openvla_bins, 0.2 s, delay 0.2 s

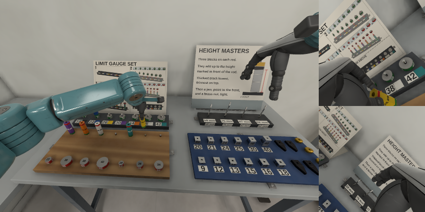R 273 -60 351, 0 81 59, -5 -59 80, 96, tips 15 -12 123, 21 106 124, 4 106 125. L -78 41 566, 0 81 59, 13 58 -80, 6, tips 16 -31 124, 16 -61 126, 7 -44 64. Base. Camera 462, 0 -81 -59

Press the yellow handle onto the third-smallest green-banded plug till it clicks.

128 128 128 128 128 128 255 128 128 128 128 128 128 128 128 128 95 117 139 129 115 120 0 128 128 128 128 128 128 128 128 128 128 128 128
